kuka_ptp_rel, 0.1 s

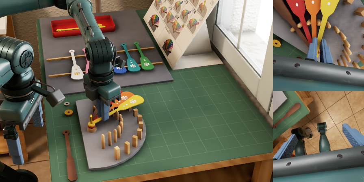R joints 108 45 -88 115 -72 98 -109, 385 -158 196, 0 0 -100, 0 -100 0, 110. L joints 95 34 -102 96 93 -81 111, 478 137 44, 0 1 -100, 77 -64 -1, 9. Torso joints 246. Base. Camera 715 -800 808, -12 81 -58, 99 15 0

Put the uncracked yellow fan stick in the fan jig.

L: PTP_REL {A1 -0.01, A2 0.00, A3 0.02, A4 -0.05, A5 0.07, A6 -0.03, A7 -0.07}
L: GRIP(21.8)
